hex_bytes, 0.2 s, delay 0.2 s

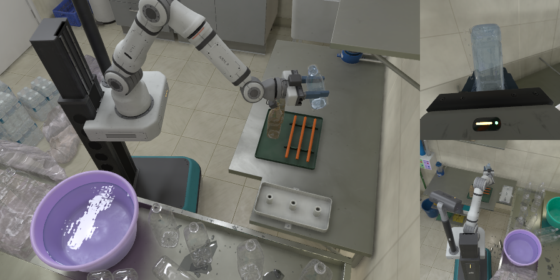R 295 772 815, 100 7 5, -5 -9 99, 49. Camera 1892, -6 78 63, 100 8 0

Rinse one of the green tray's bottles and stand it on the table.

85AAF99A66978116E0957
